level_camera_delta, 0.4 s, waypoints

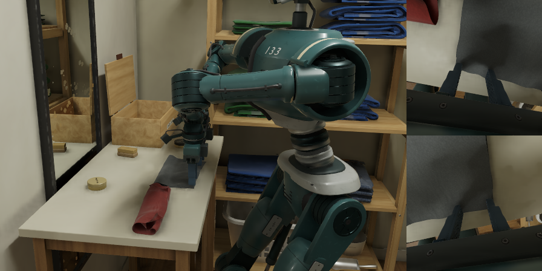R 0 521 1380, 3 100 1, 15 -1 99, 42. L -21 520 1214, 0 100 1, 10 -1 100, 42. Base. Camera 542, 1 30 95, 100 -2 0

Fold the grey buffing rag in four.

R500506500500500501500 L500506500500499499500 B500500500
